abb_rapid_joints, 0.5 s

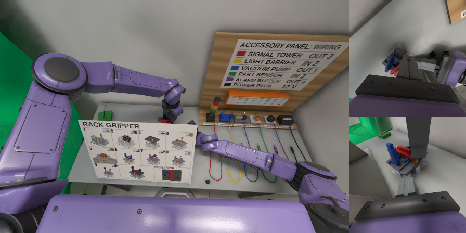R joints 33 44 103 107 -161 -14 -147, 453 15 871, 47 77 -42, 85 -52 0, 0. L joints 106 8 50 86 96 65 3, 498 23 925, -1 0 -100, -69 -73 0, 6. Torso joints 836. Base. Head 1 58. Camera 118 2 1538, 54 1 -84, 3 -100 0
T_ROB_R: MoveAbsJ [33.1,43.6,102.7,106.7,-161.3,-13.9,-146.8], vmax, fine, tool0;
T_ROB_R: g_MoveTo 0.0;
T_ROB_L: MoveAbsJ [106.2,8.1,49.6,85.8,95.6,64.9,3.3], vmax, fine, tool0;
T_ROB_L: g_MoveTo 5.6;
Set_torso [836.1];
Set_base [0.0,0.0,0.0];
Set_head [1.5,57.5];

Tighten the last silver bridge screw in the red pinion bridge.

T_ROB_R: MoveAbsJ [33.4,43.4,102.2,106.4,-161.0,-14.2,-146.8], vmax, fine, tool0;
T_ROB_R: g_MoveTo 0.4;
T_ROB_L: MoveAbsJ [106.2,9.2,50.6,88.5,93.4,64.8,-67.2], vmax, fine, tool0;
T_ROB_L: g_MoveTo 0.3;
